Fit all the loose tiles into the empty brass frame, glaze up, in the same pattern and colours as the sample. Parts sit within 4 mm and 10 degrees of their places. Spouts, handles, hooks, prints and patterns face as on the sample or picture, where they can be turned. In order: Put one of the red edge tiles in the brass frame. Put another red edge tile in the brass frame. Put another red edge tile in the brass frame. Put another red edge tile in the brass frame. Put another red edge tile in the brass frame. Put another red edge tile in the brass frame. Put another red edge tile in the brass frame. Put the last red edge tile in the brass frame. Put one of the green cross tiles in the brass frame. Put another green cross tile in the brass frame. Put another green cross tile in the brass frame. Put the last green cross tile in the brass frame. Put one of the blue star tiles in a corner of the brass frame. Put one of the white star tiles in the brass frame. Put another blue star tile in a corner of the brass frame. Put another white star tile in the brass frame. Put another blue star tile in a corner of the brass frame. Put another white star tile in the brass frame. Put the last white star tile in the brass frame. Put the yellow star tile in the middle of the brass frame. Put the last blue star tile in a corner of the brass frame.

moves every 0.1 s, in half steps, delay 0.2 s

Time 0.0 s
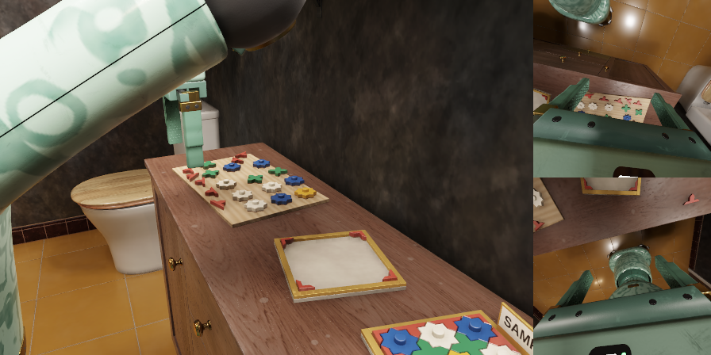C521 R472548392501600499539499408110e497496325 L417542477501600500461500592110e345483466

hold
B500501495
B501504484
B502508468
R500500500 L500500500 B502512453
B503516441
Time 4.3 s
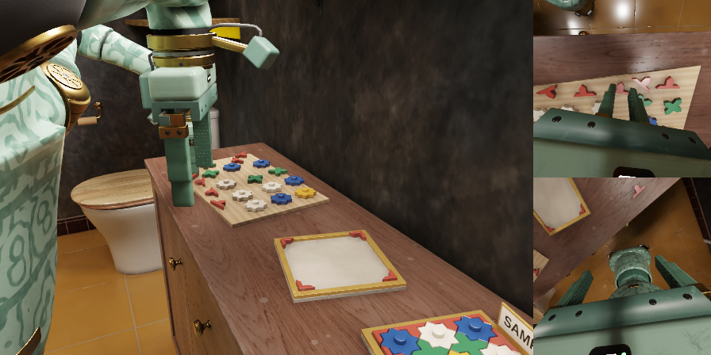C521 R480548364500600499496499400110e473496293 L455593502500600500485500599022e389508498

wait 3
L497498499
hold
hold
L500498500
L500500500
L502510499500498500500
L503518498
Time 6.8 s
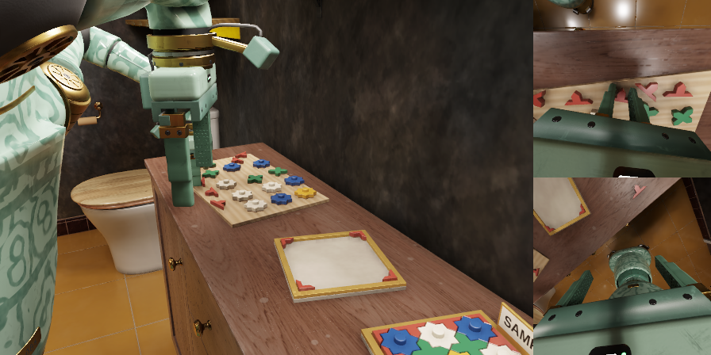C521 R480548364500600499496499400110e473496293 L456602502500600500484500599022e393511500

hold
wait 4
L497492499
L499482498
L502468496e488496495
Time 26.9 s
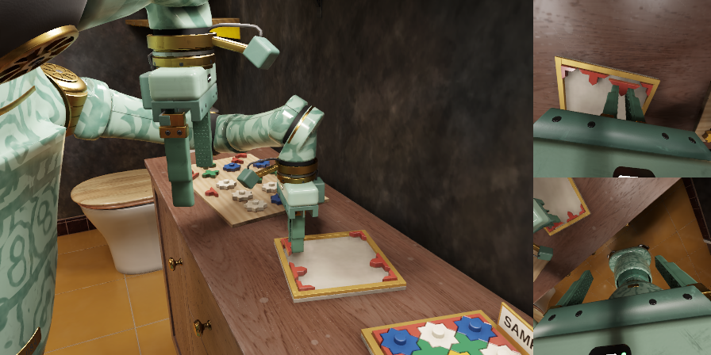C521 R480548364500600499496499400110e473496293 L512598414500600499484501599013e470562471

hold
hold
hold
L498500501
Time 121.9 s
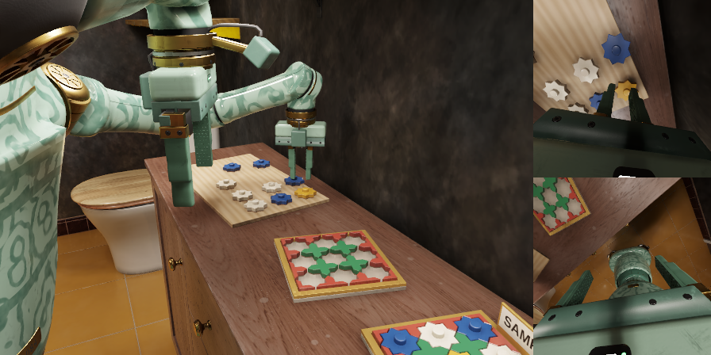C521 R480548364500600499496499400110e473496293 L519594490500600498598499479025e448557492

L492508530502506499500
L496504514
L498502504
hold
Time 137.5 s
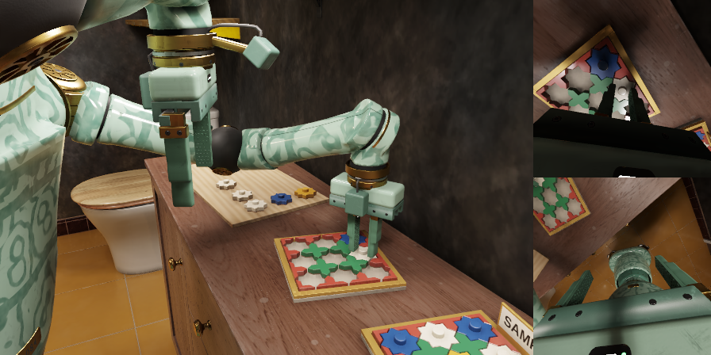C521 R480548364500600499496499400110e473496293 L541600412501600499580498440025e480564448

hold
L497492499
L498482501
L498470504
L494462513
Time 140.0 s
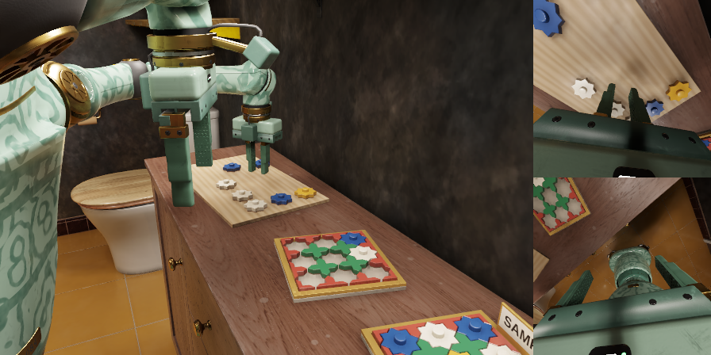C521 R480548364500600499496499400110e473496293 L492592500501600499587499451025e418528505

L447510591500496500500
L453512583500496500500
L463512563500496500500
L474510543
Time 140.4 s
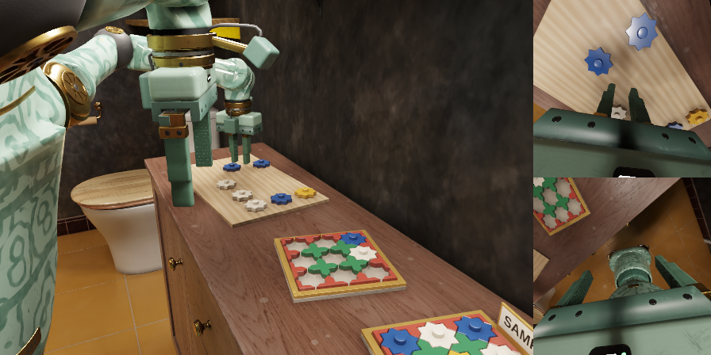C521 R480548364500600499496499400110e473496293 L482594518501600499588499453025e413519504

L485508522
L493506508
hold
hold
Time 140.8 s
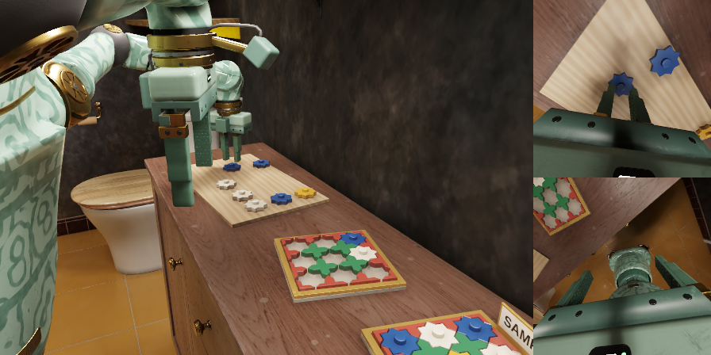C521 R480548364500600499496499400110e473496293 L476596529501600499589499454025e412518504

hold
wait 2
L500506500
L500512500
L500512500
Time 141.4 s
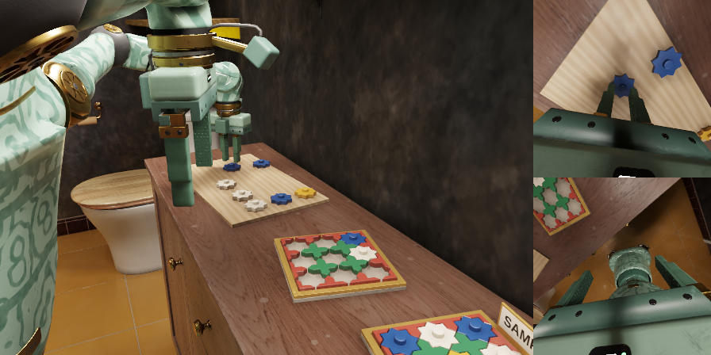C521 R480548364500600499496499400110e473496293 L476597529501600499589499454025e412518504

L499510498
L499506498
hold
hold
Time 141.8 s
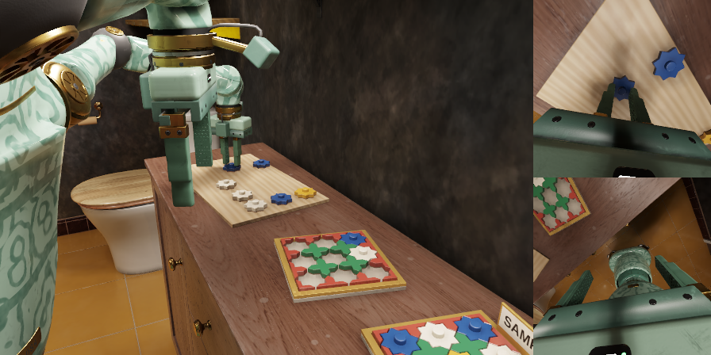C521 R480548364500600499496499400110e473496293 L476600529501600499589499454025e412519504

hold
L500498500500498500475
hold
hold
hold
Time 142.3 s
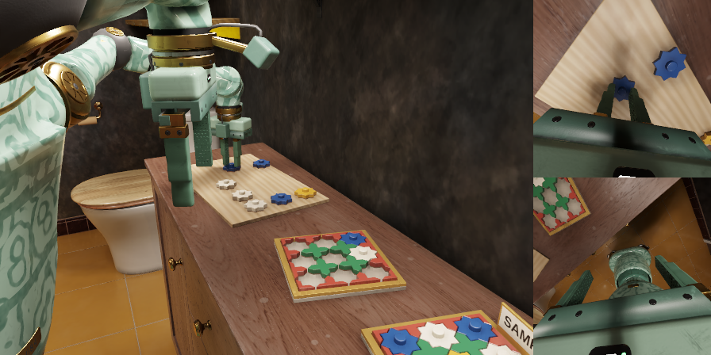C521 R480548364500600499496499400110e473496293 L476600529501600499589499455013e413520504

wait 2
L499490498
L499480498
L500468496
L504460486500502500500
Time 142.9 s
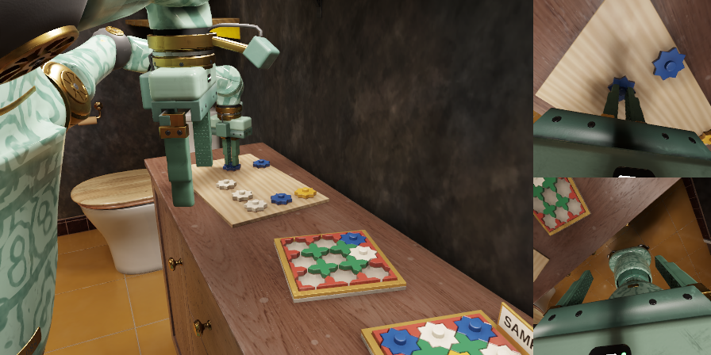C521 R480548364500600499496499400110e473496293 L476598529501600499589499455012e412519504

L509466464
L519478441500502500500
L526490418500504500500
L530496401e508510502
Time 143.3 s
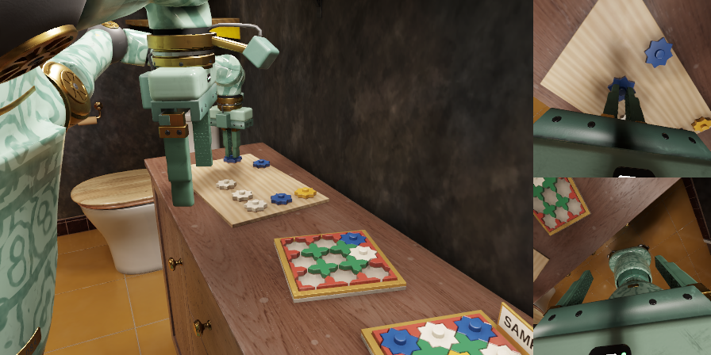C521 R480548364500600499496499400110e473496293 L478592523501600499589499454012e411516503

L531500394498504501500
L532500391
L533502390500504500500
L533502390499504498500
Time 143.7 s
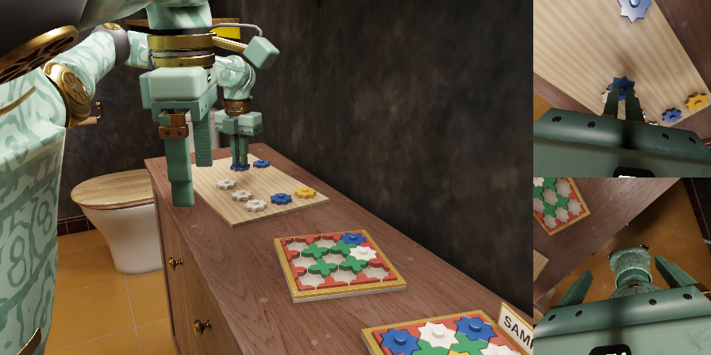C521 R480548364500600499496499400110e473496293 L485591500500600500588500452012e415519504

L532500391497504499500
L532500391e563642489
L533500393500502500500
L536498391500504500500
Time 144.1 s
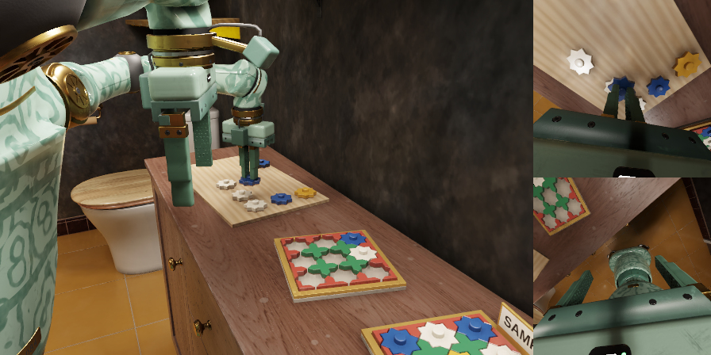C521 R480548364500600499496499400110e473496293 L491591479501600499586499450012e421533505

L533498390500504500500
L534500392500504500500
L533500393500504500500
L532500391
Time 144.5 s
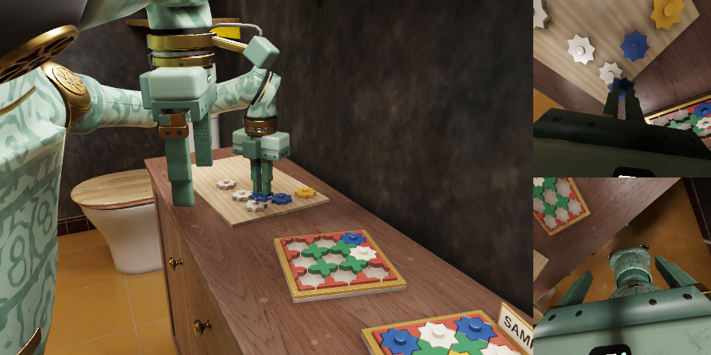C521 R480548364500600499496499400110e473496293 L499591454500600499585499447012e443556495

L530498392499504498500
L532498391
L533500393499504498500
L531500394
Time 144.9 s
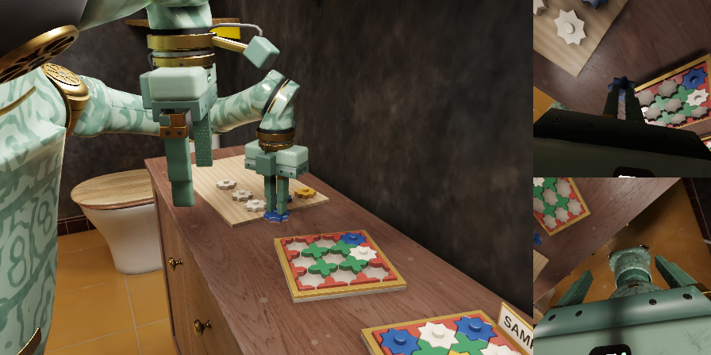C521 R480548364500600499496499400110e473496293 L506591430500600499583499445012e461558483

L531504394498502501500
L530508397498504501500
L527512408499504498500
L522514422
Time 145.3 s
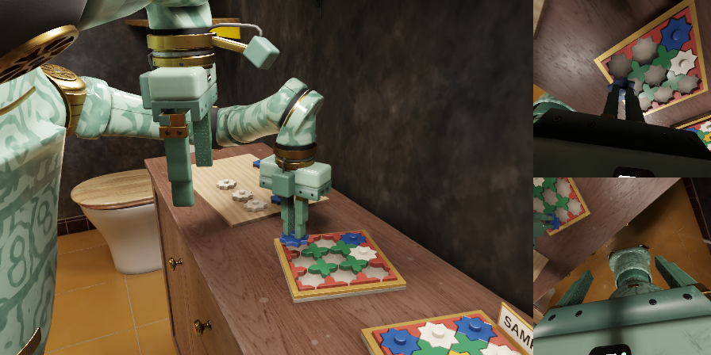C521 R480548364500600499496499400110e473496293 L513592408499600499582500443012e475559466

L515514447497502499500
L510514469
L504512486
hold
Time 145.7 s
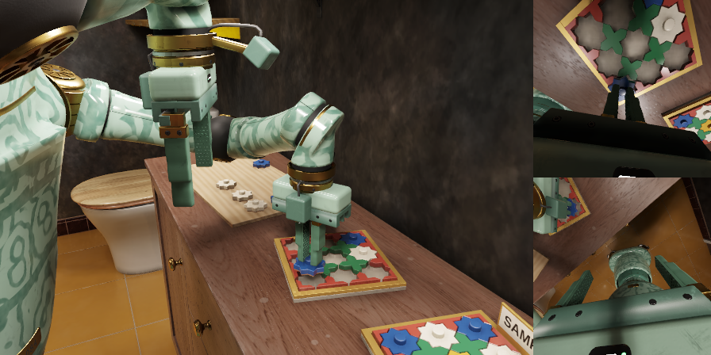C521 R480548364500600499496499400110e473496293 L517595395500600499581500441012e479561455

hold
L498500501
hold
hold
hold
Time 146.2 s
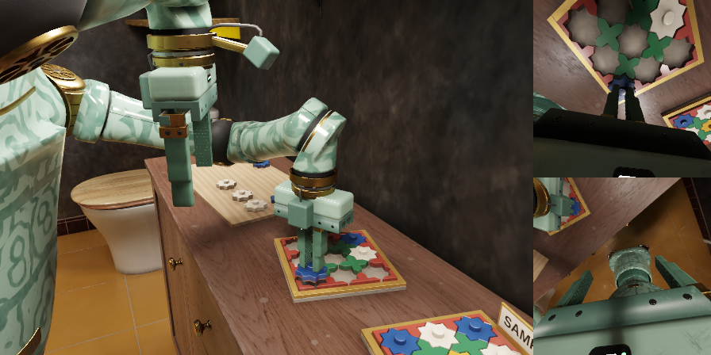C521 R480548364500600499496499400110e473496293 L517596395500600498581499441012e479562454

L500500500
L499504503500502500500
L498508501
L498510501
L499512498
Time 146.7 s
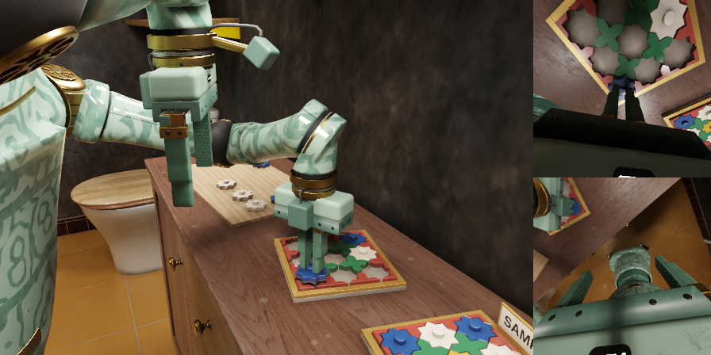C521 R480548364500600499496499400110e473496293 L517597395500600498580499441012e479562454

L500512500
L500510500
L498506501
hold
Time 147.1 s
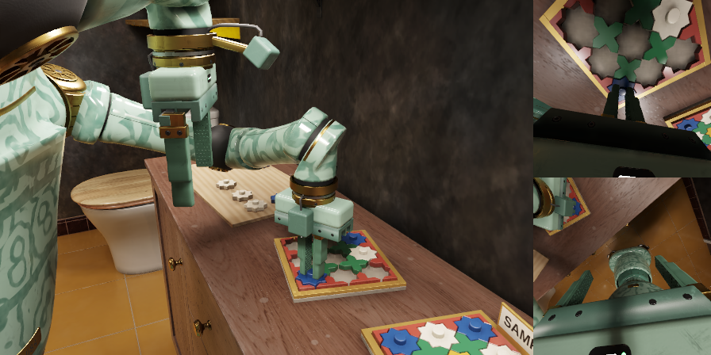C521 R480548364500600499496499400110e473496293 L517599395500600498580499441012e478564454

hold
L498500501500500500513
hold
hold
hold
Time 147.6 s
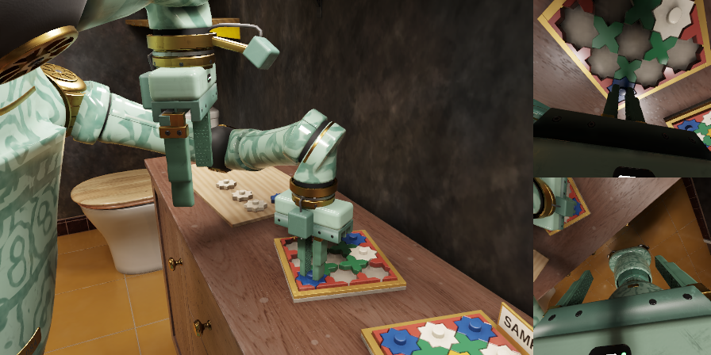C521 R480548364500600499496499400110e473496293 L517600395500600498580499441017e478565454

L499498498
L499492498
L500484500
L498474504e505486504
L494466510e504480511
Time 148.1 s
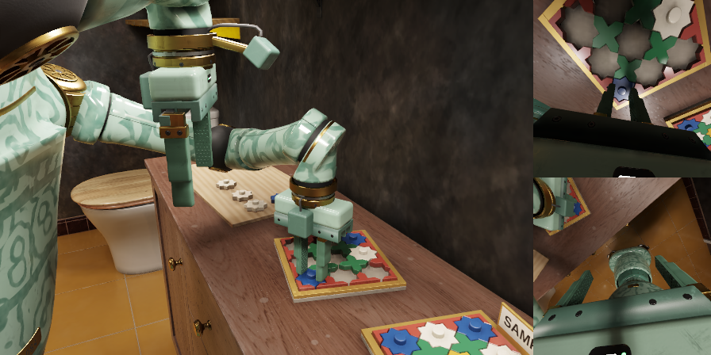C521 R480548364500600499496499400110e473496293 L517599395500600498580499441025e478564454

L489468529e497478530
L479480552e483484550
L470490575500498500500e467492570
L465496590e452496581
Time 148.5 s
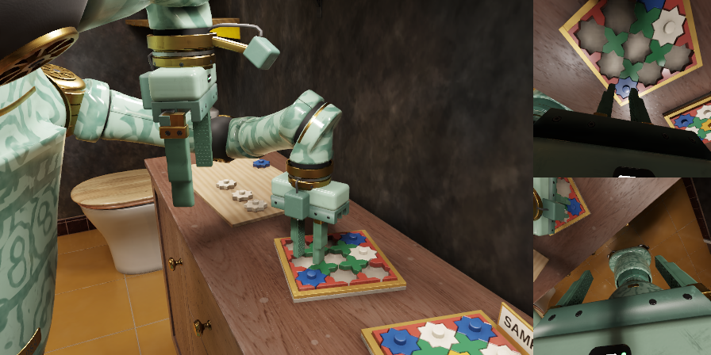C521 R480548364500600499496499400110e473496293 L515593399500600498580499441025e478561457

L461498599e443498584
L460498602e435496582
L460500602e430494578
L461500604501498502500e424490572
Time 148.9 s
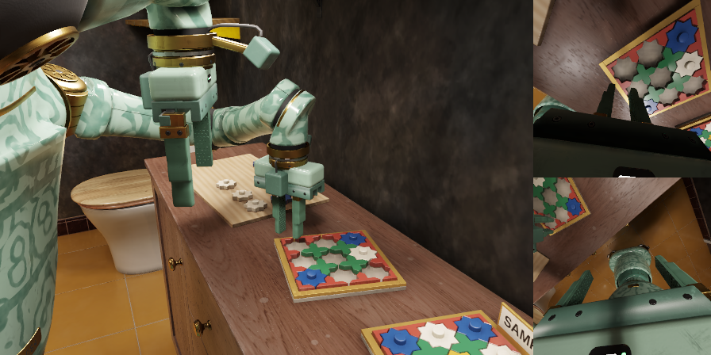C521 R480548364500600499496499400110e473496293 L508592419501600498581498441025e469560473

L460500602
L460500602
L460500602502498499500
L460500602
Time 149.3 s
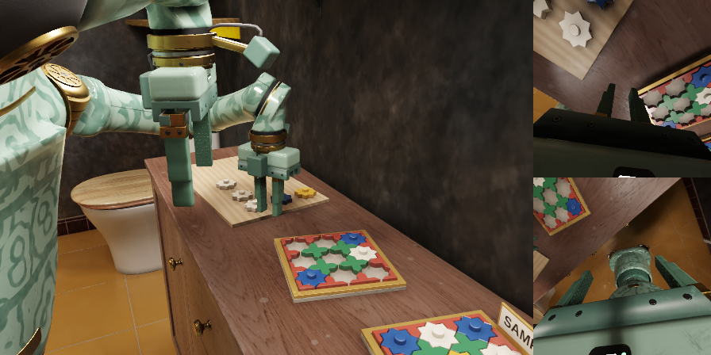C521 R480548364500600499496499400110e473496293 L499592443501600498581499442025e448556493

L460504602
L461508599501498502500
L463510591
L468510581
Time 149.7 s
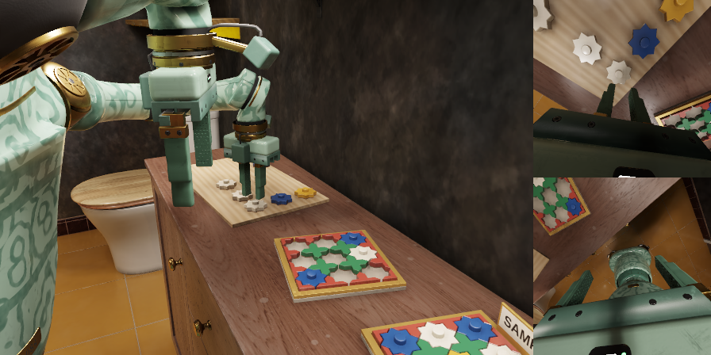C521 R480548364500600499496499400110e473496293 L491594465501600499582499443025e428545503

L477508560
L485508541
L492506521
L495504507
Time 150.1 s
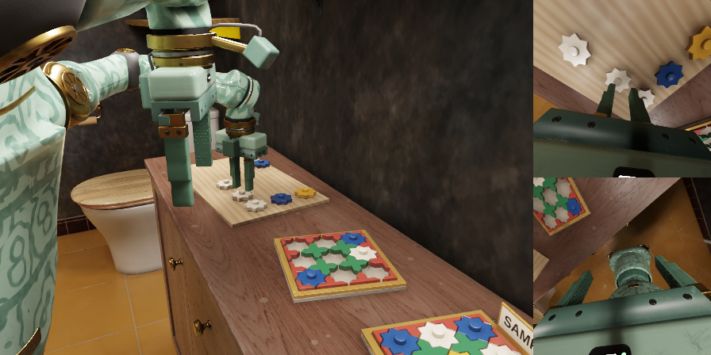C521 R480548364500600499496499400110e473496293 L486596477501600499582499443025e420531505

hold
hold
hold
L498506501
L498512501
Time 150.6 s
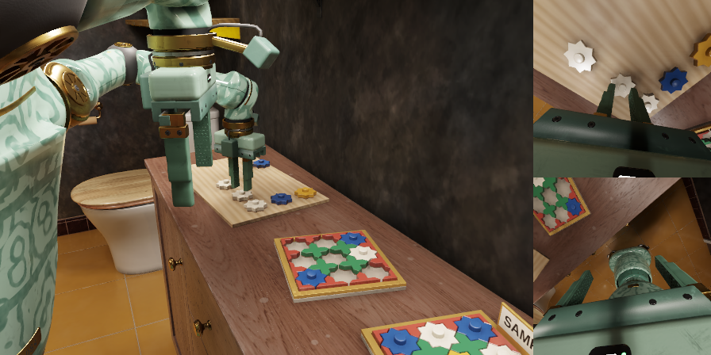C521 R480548364500600499496499400110e473496293 L485597479501600499582499443025e418528505

L500514500
L500510500
hold
L500500500
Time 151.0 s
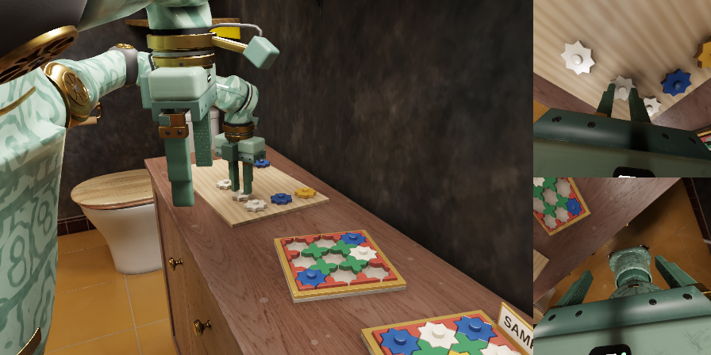C521 R480548364500600499496499400110e473496293 L485599479501600499582499443025e419529505

hold
hold
L498498501500500500475
hold
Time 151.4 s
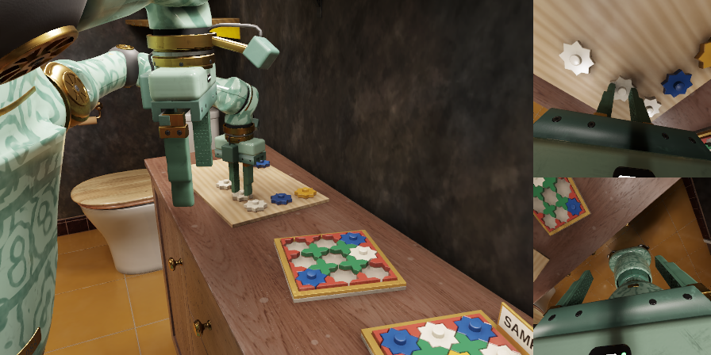C521 R480548364500600499496499400110e473496293 L485600479501600499582499443025e419529505

hold
L499500498
hold
hold
hold
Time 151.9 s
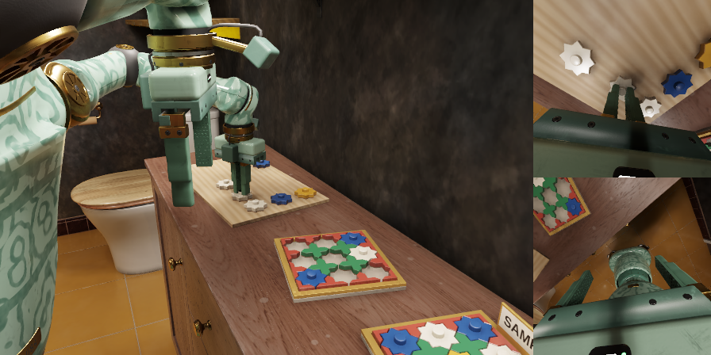C521 R480548364500600499496499400110e473496293 L485600479501600499582499443013e419529505

L500492500
L500482500
L500468496501498497500
L505460488
L513466467500494500500
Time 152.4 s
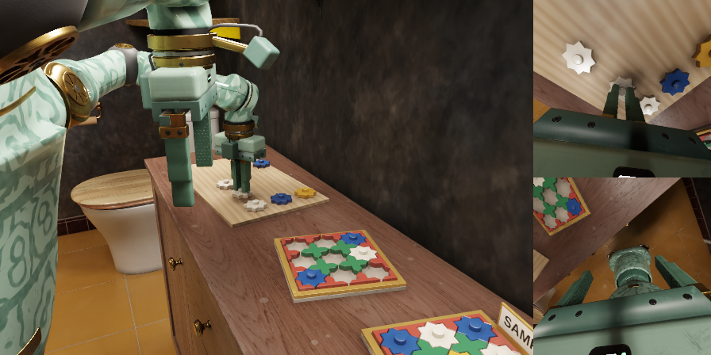C521 R480548364500600499496499400110e473496293 L485596479501600500583499444013e418527505

L521480444499490503500
L531492422499488503500
L539498408500486500500
L544498398502488499500
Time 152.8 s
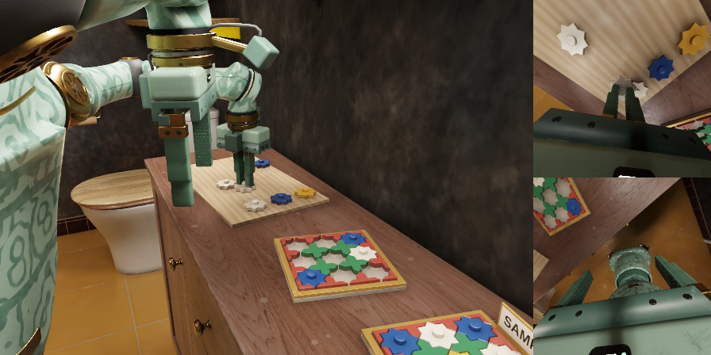C521 R480548364500600499496499400110e473496293 L488591471501600499585499448013e422535505

L545498395502488499500
L543498396499488498500
L542500397499486498500
L542500397500486500500
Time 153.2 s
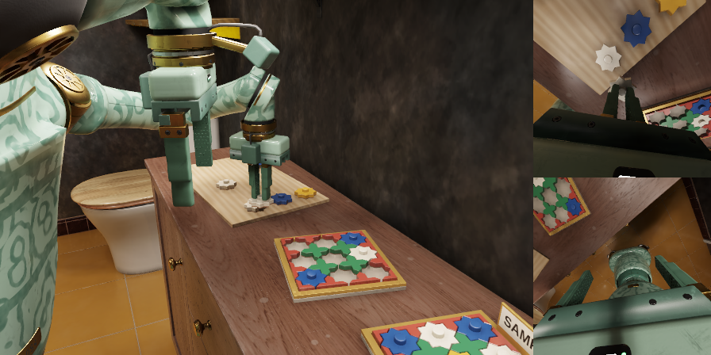C521 R480548364500600499496499400110e473496293 L499591447501600500590499457013e447556493

L542500397500486500500
L541504400499486498500
L539510403499486498500e562518424
L534514415497488499500
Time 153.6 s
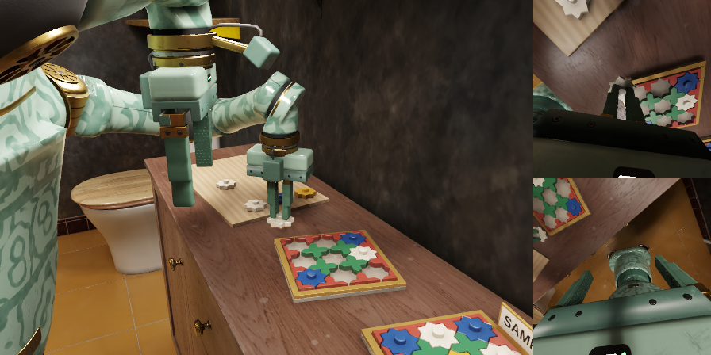C521 R480548364500600499496499400110e473496293 L508591425500600500594500467013e465558479

L528516428497488499500
L518514452499490498500
L511512471499494498500
L504510486
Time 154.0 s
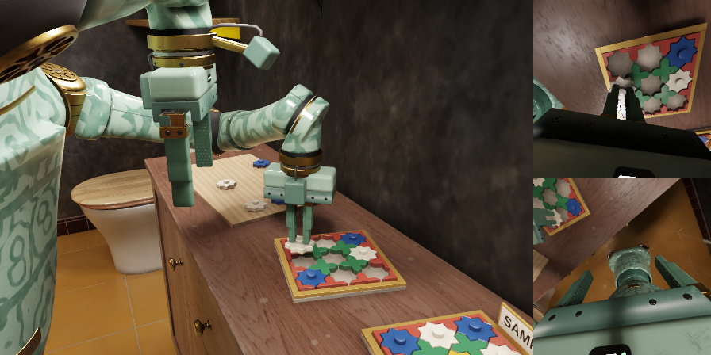C521 R480548364500600499496499400110e473496293 L514594410500600500597500474013e472560468

L500506496498498501500
hold
hold
L498500501
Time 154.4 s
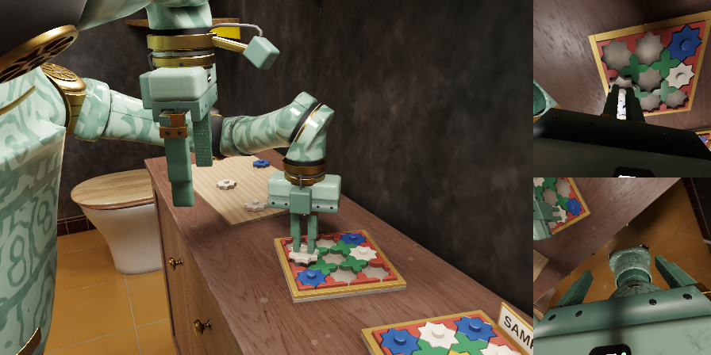C521 R480548364500600499496499400110e473496293 L515596408500600499597500476013e474562464

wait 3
L498500501
L499504503
L498508501
L498510501
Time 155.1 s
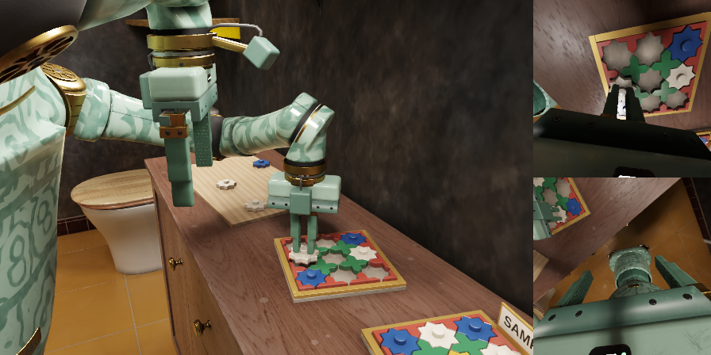C521 R480548364500600499496499400110e473496293 L515596408500600499597500476013e474562465

L499512498
L500512500
L498508501
L497504499
